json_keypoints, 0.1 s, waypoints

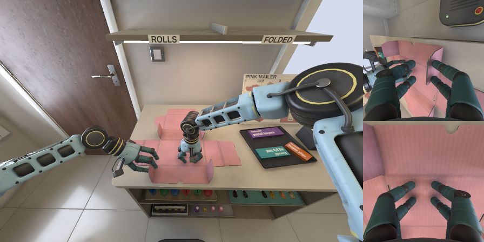R 452 -38 18, 0 -1 -100, 0 100 -1, 30, tips 19 -23 131, 19 23 131, -19 23 131, -19 -23 131. L 387 123 76, 0 -67 -75, 0 75 -67, 30, tips 19 24 131, 19 -23 131, -19 -23 131, -19 23 131. Base. Head 0 41. Camera 135 2 527, 75 0 -66, 0 -100 0
{"right": {"points": [452.5, -37.1, 137.7, 452.5, -62.8, 17.8, 452.5, -13.0, 17.5], "thumb": [18.5, -23.4, 131.2], "index": [18.6, 22.6, 130.8], "middle": [-18.6, 22.5, 130.9], "ring": [-18.6, -23.5, 131.1]}, "left": {"points": [387.0, 202.5, 165.5, 387.2, 141.5, 59.1, 387.4, 103.9, 92.7], "thumb": [18.6, 23.5, 131.2], "index": [18.6, -23.1, 131.0], "middle": [-18.6, -23.3, 130.9], "ring": [-18.6, 23.2, 131.0]}, "base": [0.0, 0.0, 0.000], "head": [0.000, 0.720]}

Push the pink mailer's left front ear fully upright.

{"right": {"points": [452.8, -37.8, 131.7, 452.9, -63.1, 11.9, 453.0, -13.9, 11.6], "thumb": [18.4, -23.3, 130.5], "index": [18.6, 23.2, 131.3], "middle": [-18.6, 23.2, 131.3], "ring": [-18.6, -21.9, 130.5]}, "left": {"points": [388.4, 158.0, 165.3, 388.3, 100.1, 57.3, 388.2, 61.6, 89.6], "thumb": [18.6, 22.8, 131.1], "index": [18.6, -24.0, 131.6], "middle": [-18.6, -23.4, 130.9], "ring": [-18.6, 22.9, 131.0]}, "base": [0.2, 0.6, 0.000], "head": [0.003, 0.721]}
